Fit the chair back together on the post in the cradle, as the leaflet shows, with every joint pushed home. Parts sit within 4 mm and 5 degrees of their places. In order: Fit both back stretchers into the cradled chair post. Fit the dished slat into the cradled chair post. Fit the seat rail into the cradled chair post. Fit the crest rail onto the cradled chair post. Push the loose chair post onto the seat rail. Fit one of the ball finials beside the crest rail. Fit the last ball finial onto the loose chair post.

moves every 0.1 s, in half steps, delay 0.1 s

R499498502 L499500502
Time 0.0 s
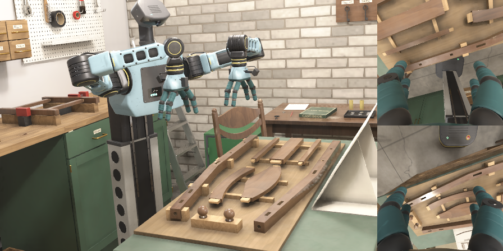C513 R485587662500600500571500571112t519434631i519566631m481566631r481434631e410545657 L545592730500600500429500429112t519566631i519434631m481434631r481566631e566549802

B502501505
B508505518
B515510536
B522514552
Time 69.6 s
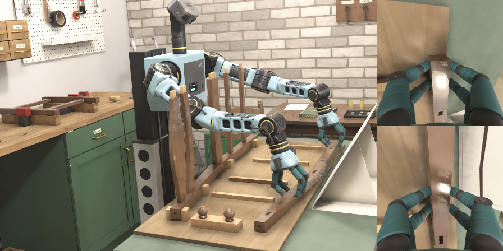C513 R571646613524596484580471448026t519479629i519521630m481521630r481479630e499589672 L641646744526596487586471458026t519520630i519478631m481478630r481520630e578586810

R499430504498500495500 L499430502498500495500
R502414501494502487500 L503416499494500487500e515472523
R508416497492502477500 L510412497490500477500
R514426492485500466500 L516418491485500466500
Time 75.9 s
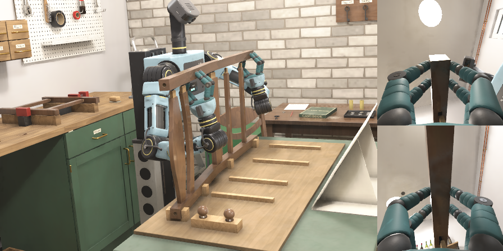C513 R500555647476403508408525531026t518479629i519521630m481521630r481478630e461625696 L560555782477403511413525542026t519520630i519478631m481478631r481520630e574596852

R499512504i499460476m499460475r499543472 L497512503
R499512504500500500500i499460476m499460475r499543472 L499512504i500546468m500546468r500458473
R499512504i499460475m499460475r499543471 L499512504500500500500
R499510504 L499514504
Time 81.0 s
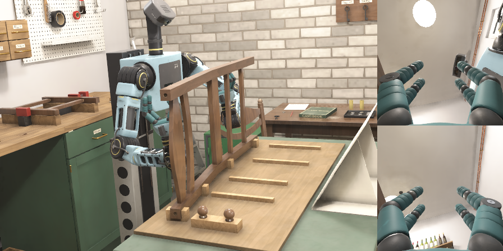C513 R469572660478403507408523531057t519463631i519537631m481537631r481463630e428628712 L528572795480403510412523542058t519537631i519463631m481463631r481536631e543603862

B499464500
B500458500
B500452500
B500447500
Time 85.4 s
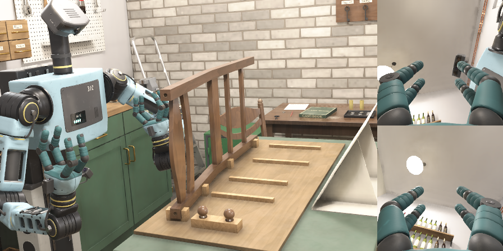C513 R426569524518402490422480559053t519466631i519535631m481535631r481465630e360629581 L461572659479403510413523543058t519537631i519463631m481463631r481536631e477603726

R589500520508534557500t500507500i500492500m500492500
R588502522505532558500t500508498i500487497m500487497r500513498
R587504525501530558500t500503500i500496500m500496500r500503500
R583506528496530559500t500507499i500489497m500489497r500510498
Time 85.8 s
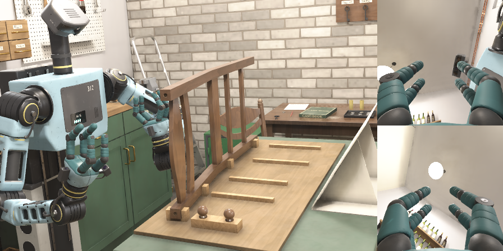C513 R442569527544413480444456570028t519478630i519522630m481522630r481478630e359630585 L461572659479403510413523543058t519537631i519463631m481463631r481536631e477603726

R582510532494528560500t500517494i500474489m500474489r500525490
R579512533492526559500t500504499i500492498m500492498r500508498
R576514536489522560500t500494502i500508503m500508503r500493503
R575516538487518561500m500516506
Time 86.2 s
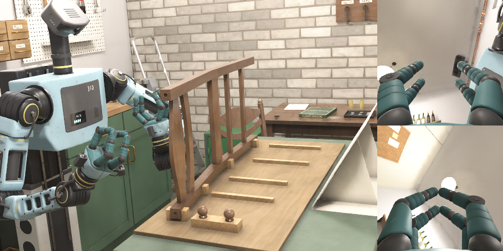C513 R454571531564428474470445578000t519489627i519505625m481506625r481493626e358630587 L461572659479403510413523543058t519537631i519463631m481463631r481536631e477603726

R572518541485514561500i500513504
R569522544480512561500
R565526547479510560500
R563528548477506560500
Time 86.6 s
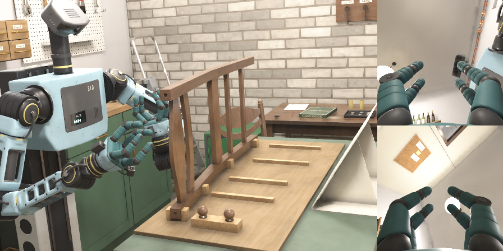C513 R468575537582450472496446584026t519478631i519521631m481521631r481479631e357628582 L461572659479403510413523543058t519537631i519463631m481463631r481536631e477603726

R560532551476502561500
R558534555474496561500
R555540556472492562500
R551544556472488560500e527414382
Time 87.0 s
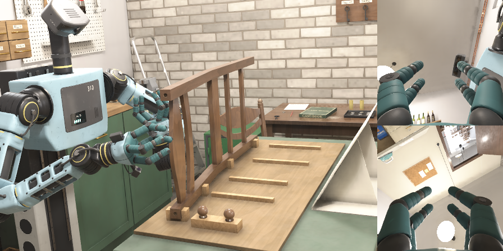C513 R480581547595480475516462591027t519478631i519522631m481522631r481479631e357622567 L461572659479403510413523543058t519537631i519463631m481463631r481536631e477603727

R547548555470484559500e535408389
R543550555471478557500e544406403
R537552553471474557500e548410416
R532552549473470554500
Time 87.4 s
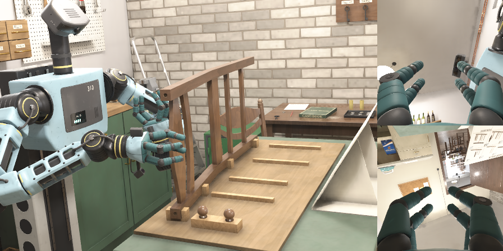C513 R489590556599508485516483597027t519478631i519522631m481522631r481479631e362609550 L461572659479403510413523543058t519537631i519463631m481463631r481536631e477603726

R527552547474466550500
R526552544476464546500
R522552543478460545500
R519550540480460541500
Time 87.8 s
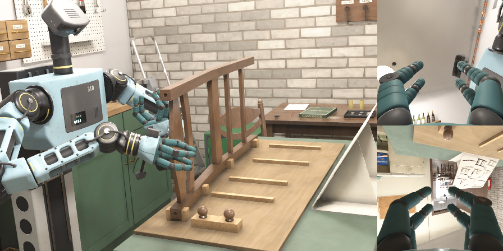C513 R493598563595531497503498600028t519478631i519522631m481522631r481478631e370598541 L461572659479403510413523543058t519537631i519463631m481463631r481536631e477603727

R516548536480458540500
R515548534481456538500
R514548531484454537500
R513550528484454537500
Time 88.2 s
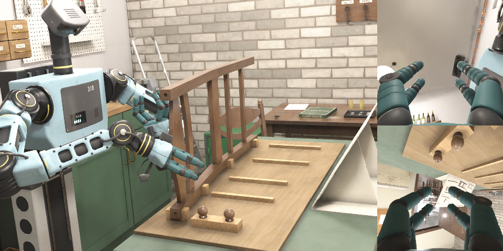C513 R497609570582555515476509597028t519478631i519522631m481522631r481478631e379593538 L461572659479403510413523543058t519537631i519463631m481463631r481536631e477603727

R511550528486454535500
R510550525486452535500
R509550521486450535500
R508550518486450535500
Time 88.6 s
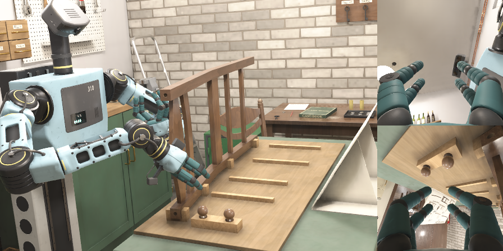C513 R498618575563572530449509586028t519478631i519522631m481522631r481478631e389591540 L461572659479403510413523543058t519537631i519463631m481463631r481536631e477603727

R507548516484450535500
R505544515486454531500
R503536510488464525500
R500526506491474518500
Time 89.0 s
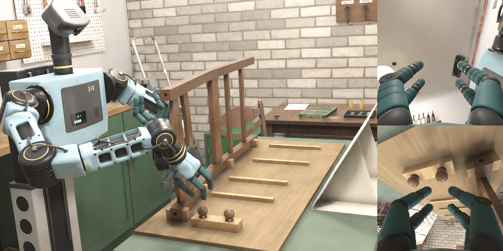C513 R499626577541583537428504570028t519478631i519522631m481522631r481478631e402590544 L461572659479403510413523543058t519537631i519463631m481463631r481536631e477603727

hold
hold
R499500502499498502500
hold
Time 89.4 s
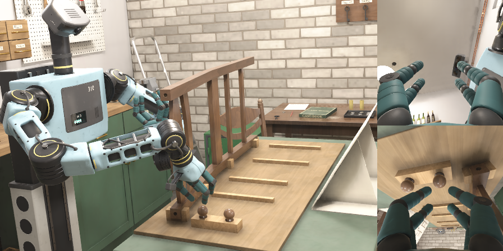C513 R499629578529588538421500561028t519478631i519522631m481522631r481478631e407589547 L461572659479403510413523543058t519537631i519463631m481463631r481536631e477603727

R499500502500500500500
hold
R497506501
R496520499
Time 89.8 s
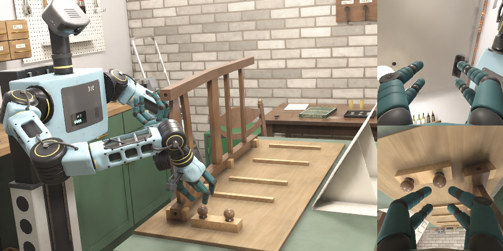C513 R500629578529588538421500561028t519478631i519522631m481522631r481478631e408589547 L461572659479403510413523543058t519537631i519463631m481463631r481536631e477603727

R496536499
R498552499
R497554501t500505500i500496500m500495500r500506500
R497544501
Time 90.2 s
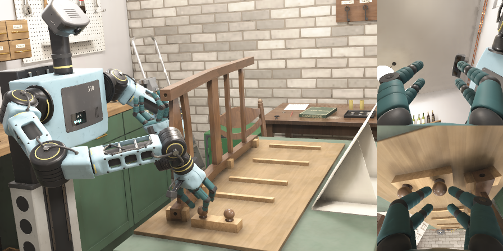C513 R499636578529588538420500561027t519478631i519522631m481522631r481478631e407591548 L461572659479403510413523543058t519537631i519463631m481463631r481536631e477603727

R497528501i500496500m500495500
R497514501t500505500i500496500m500495500r500506500
Rt500505500i500496500m500495500r500506500
Ri500496500m500495500r500506500
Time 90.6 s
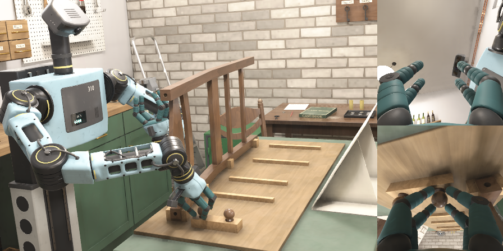C513 R499641578529588538421500561017t519484631i519517631m481516631r481485631e407593549 L461572659479403510413523543058t519537631i519463631m481463631r481536631e477603727

Rt500505500i500496500m500495500r500506500
Rt500505500i500496500m500495500r500500499
Rt500499500i500498500m500500499
Rt500503498i500494498m500493497r500508497
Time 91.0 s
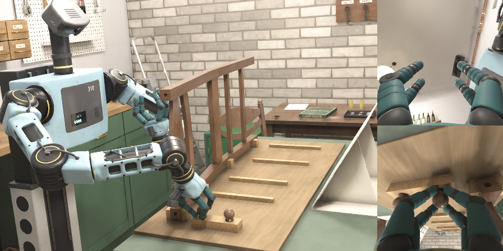C513 R499641578529588538421500561009t519488631i519514631m481512632r481488632e407593549 L461572659479403510413523543058t519537631i519463631m481463631r481536631e477603727

Rt500507496i500489495m500488494r500515494
Rr500514495
Rm500491497r500510497
Ri500490496m500494498r500507497
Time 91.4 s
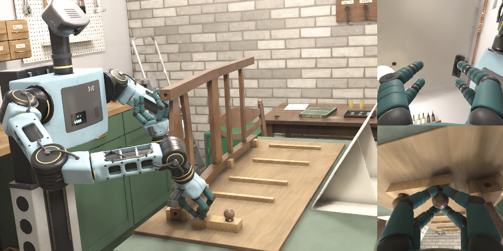C513 R499641578529588538421500561007t519489630i519512630m481508629r481493630e407593549 L461572659479403510413523543058t519537631i519463631m481463631r481536631e477603727

hold
hold
R498498499
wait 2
R498492499
R498482499
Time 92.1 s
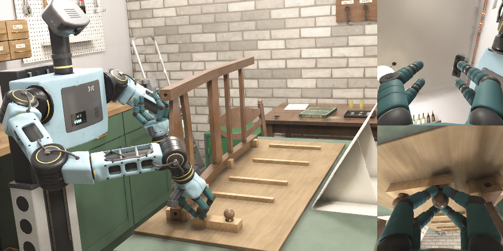C513 R499641578529588538421500561007t519489630i519512630m481508630r481493630e407593549 L461572659479403510413523543058t519537631i519463631m481463631r481536631e477603727

R498466499
R498452499
R497442501
R496438500501504503500
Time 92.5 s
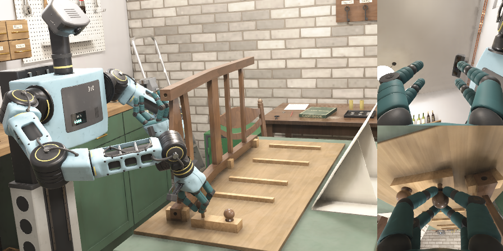C513 R499635578529588538421500561007t519489630i519512630m481508630r481493630e407592548 L461572659479403510413523543058t519537631i519463631m481463631r481536631e477603727

R494446500503510510500
R492458499508518518500
R489476496513530528500
R487488495517538534500
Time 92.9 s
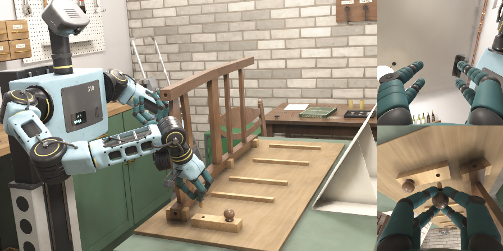C513 R499627577528588538424496565007t519489630i519512630m481508630r481493630e408589547 L461572659479403510413523543058t519537631i519463631m481463631r481536631e477603727

R485498494517544539500i500488495m500493497
R483502495518548541500t499508497i500487494m500492496r500509496
R481504495519548544500i500485493m500490495r500510495
R481504495521548545500t499509497m501489495r501511495
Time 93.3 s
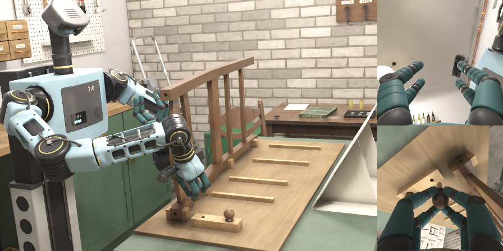C513 R496627576517589542448472581006t519489630i519512630m481508630r481493630e411587548 L461572659479403510413523543058t519537631i519463631m481463631r481536631e477603727

R481506495521548545500
R480506496519548544500e510492506
R478508496519548544500t499509496m501490496
R478508496520548542500
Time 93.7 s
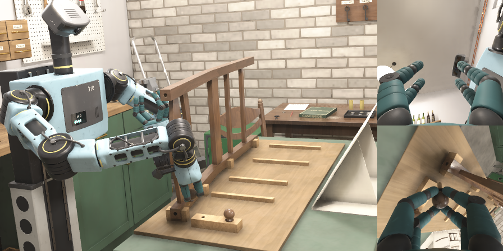C513 R493627576508587549477454586006t519490630i519512630m481508630r481493630e413587550 L461572659479403510413523543058t519537631i519463631m481463631r481536631e477603727

R477508493520548542500
R479508494520548542500
R479510494522550543500
R478512496522550543500
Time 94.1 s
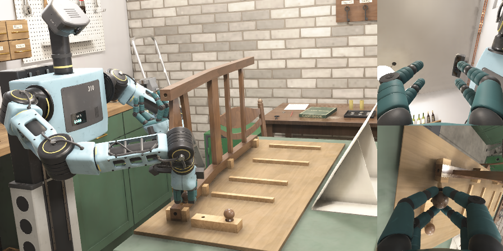C513 R490629575501581558519443580005t519490630i519512630m481508630r481493630e412587550 L461572659479403510413523543058t519537631i519463631m481463631r481536631e477603727

R476514495523548541500
R476514495523548541500
R476516495523548541500
R478516496523548541500
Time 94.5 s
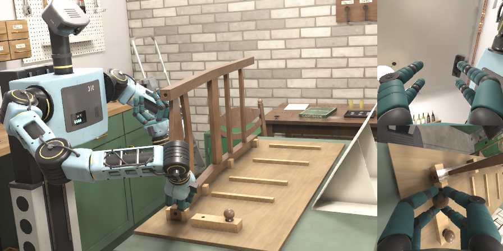C513 R486631574500573568553442562005t519490630i519512630m481508630r481493630e410590550 L461572659479403510413523543058t519537631i519463631m481463631r481536631e477603727

R478518496523548541500
R476520495523548541500
R476522495521550540500
R475524497523550541500i501485492m501490495r501510495
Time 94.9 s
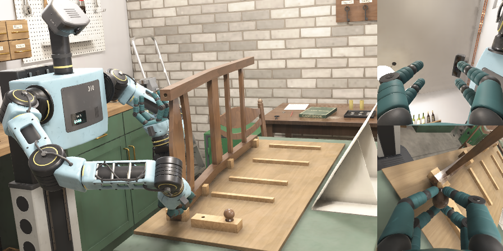C513 R483634573504564577580452536005t519490630i519512630m481508630r481493630e406594549 L461572659479403510413523543058t519537631i519463631m481463631r481536631e477603727

R477526499523550541500
R477528499523550541500e459518488
R477530499523548539500
R476532501523548539500i500487494m500488494r500513493
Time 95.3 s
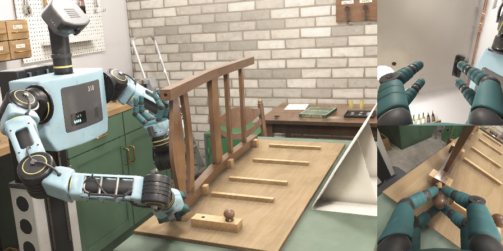C513 R479639573513556582596471505005t519490630i519512629m481508630r481493630e399598547 L461572659479403510413523543058t519537631i519463631m481463631r481536631e477603727

R478532502522546537500
R480532503521544534500t499507497i500488495m500490495r500512494
R483526504516534525500t499508497i500487495m500488494r500513494
R490518505512524518500
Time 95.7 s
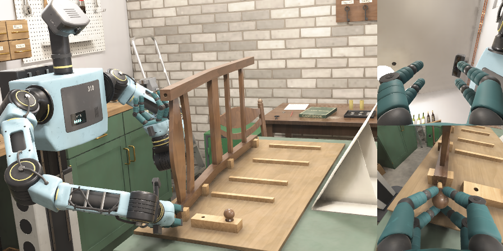C513 R476644573524550583597493476005t519490630i519512630m481508630r481494630e391601545 L461572659479403510413523543058t519537631i519463631m481463631r481536631e477603727

R495508502507514509500t499506497i500488495m500490495r500510495
Rt499505498i500491497m500493497r500508496
R497500501
hold
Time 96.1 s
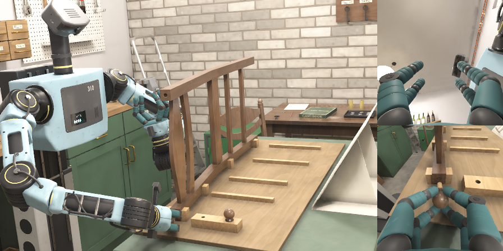C513 R476646573528548583595500468006t519490630i519512630m481508630r481494630e388602545 L461572659479403510413523543058t519537631i519463631m481463631r481536631e477603727

Ri500490496
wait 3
R499500504
hold
hold
R499498502
hold
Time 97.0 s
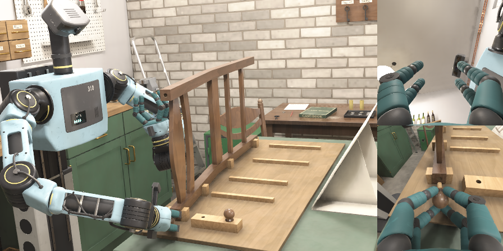C513 R476646573528548583595500468006t519490630i519512630m481508630r481493630e387602545 L461572659479403510413523543058t519537631i519463631m481463631r481536631e477603727

hold
R499498504500502500500
R497498507502504501500
R498498510504506500500
R498498512505508498500
R499498513505508498500
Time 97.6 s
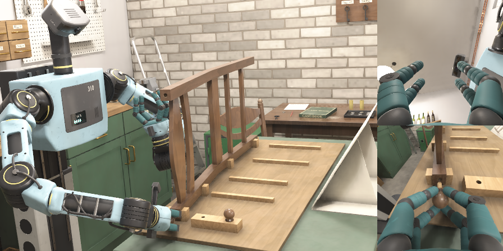C513 R475646574529547583594500467006t519490630i519512630m481508630r481493630e387603545 L461572659479403510413523543058t519537631i519463631m481463631r481536631e477603727

R501500515
R503500514
R503500514
R503498514
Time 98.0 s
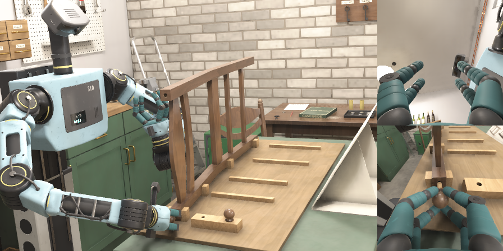C513 R476646576533545583593500463006t519490630i519512630m481508630r481493630e385604546 L461572659479403510413523543058t519537631i519463631m481463631r481536631e477603727

R503498514
R502498516
R502498516
R502498516
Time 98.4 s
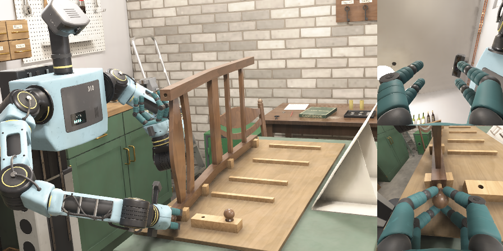C513 R477646578533545583593500463006t519490630i519512630m481508630r481494630e385604546 L461572659479403510413523543058t519537631i519463631m481463631r481536631e477603727

R502498516
R502498516
R502498516i500488495m500491496r500509496
R503496514t500507497i500486494m500490495r500511495
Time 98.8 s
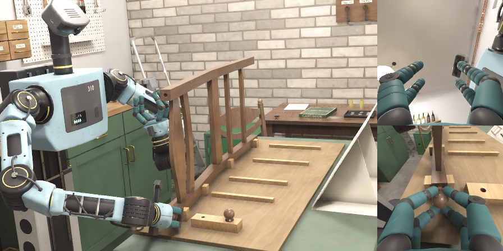C513 R477646580533545583593500463006t519490630i519512630m481508630r481494630e385604546 L461572659479403510413523543058t519537631i519463631m481463631r481536631e477603727

R503496514t500508496i500485493m500488494r500512494
hold
Ri500487494r500513493
R497498501
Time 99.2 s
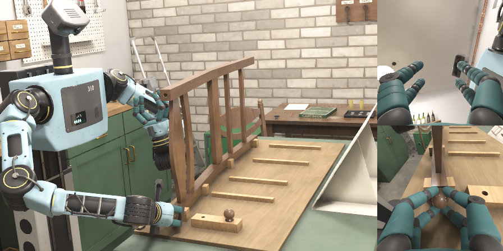C513 R478646582533545583593500463005t520490629i519511630m481507629r481494630e386605547 L461572659479403510413523543058t519537631i519463631m481463631r481536631e477603727

R497496501
hold
hold
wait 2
R497496501501500498500t499507498m500489495r500512494
